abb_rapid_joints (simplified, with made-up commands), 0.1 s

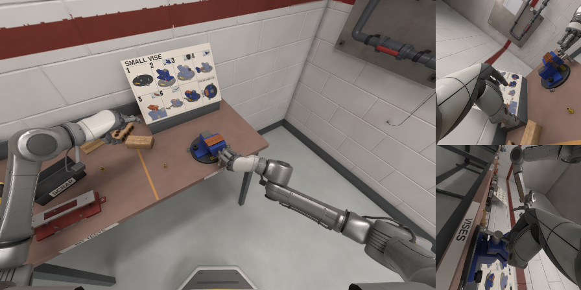R joints 20 37 -55 92 -9 29 -22, 580 -21 82, 79 59 -17, -51 79 35, 0, tips 22 48 87, 17 61 137, 7 47 80, -11 44 72. L joints 5 36 16 116 -110 63 137, 561 299 224, 54 -13 -83, -57 67 -47, 55, tips 11 -2 134, 17 -100 135, 6 -47 80, -11 -43 71. Torso joints 729. Base. Camera 130 3 661, 65 -1 -76, -1 -100 0
T_ROB_R: MoveAbsJ [19.8,36.6,-55.1,91.6,-9.4,28.8,-21.9], v10, fine, tool0;
T_ROB_R: g_MoveTo 0.0;
T_ROB_R: Set_thumb [22.5,47.6,86.9];
T_ROB_R: Set_index [17.0,61.2,136.9];
T_ROB_R: Set_middle [7.1,46.6,80.5];
T_ROB_R: Set_ring [-10.7,43.6,71.6];
T_ROB_L: MoveAbsJ [5.3,36.4,15.5,116.0,-110.2,62.5,136.7], v10, fine, tool0;
T_ROB_L: g_MoveTo 55.0;
T_ROB_L: Set_thumb [10.7,-2.5,134.3];
T_ROB_L: Set_index [16.6,-100.1,135.4];
T_ROB_L: Set_middle [6.5,-47.2,80.1];
T_ROB_L: Set_ring [-10.6,-43.4,70.9];
Set_torso [729.4];
Set_base [0.0,0.0,0.0];

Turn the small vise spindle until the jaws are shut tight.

T_ROB_R: MoveAbsJ [20.1,37.0,-54.9,90.1,-8.8,30.2,-21.8], v80, fine, tool0;
T_ROB_R: Set_thumb [22.6,47.3,87.2];
T_ROB_R: Set_index [18.0,48.2,132.9];
T_ROB_R: Set_ring [-10.8,43.0,71.8];
T_ROB_L: MoveAbsJ [5.4,36.4,15.4,115.9,-110.4,62.6,136.8], v10, fine, tool0;
T_ROB_L: g_MoveTo 55.2;
T_ROB_L: Set_thumb [10.8,-2.2,134.2];
T_ROB_L: Set_middle [6.6,-47.4,79.8];
T_ROB_L: Set_ring [-10.6,-43.8,70.4];
